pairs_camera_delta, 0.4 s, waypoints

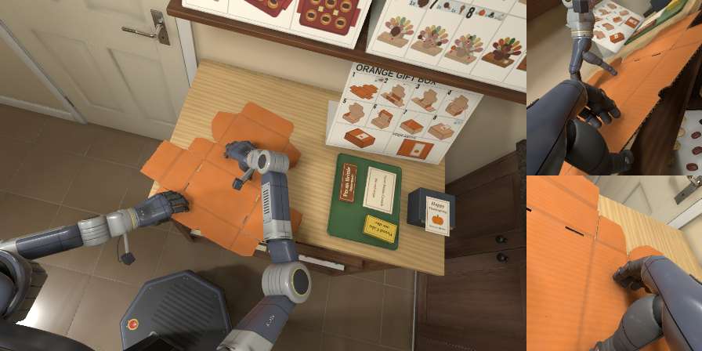R -83 -33 1023, -10 34 94, -68 -71 18, 93, tips 15 -9 124, 21 100 125, 5 98 125, -12 101 122, -28 99 105. L -265 117 950, 32 11 94, -82 53 21, 44, tips 16 -17 124, 21 -76 126, 4 -76 126, -12 -76 122, -28 -79 109. Base. Camera 1876, 9 -35 -93

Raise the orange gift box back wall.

R: position x=-1 y=+4 z=+7 rotation rx=-1.2 ry=+0.4 rz=-0.3 grip=+2 thumb thumb_x=+0 thumb_y=+3 thumb_z=+1 index index_x=+0 index_y=+0 index_z=+0 middle middle_x=-1 middle_y=+10 middle_z=+0 ring ring_x=+0 ring_y=+0 ring_z=+0 little little_x=+0 little_y=+0 little_z=+0 | L: position x=+12 y=-34 z=-48 rotation rx=-1.0 ry=-1.4 rz=+0.4 grip=-13 thumb thumb_x=-1 thumb_y=-2 thumb_z=+1 ring ring_x=+0 ring_y=+0 ring_z=+0 | base forward=+0 left=+0 turn_left=+0.0
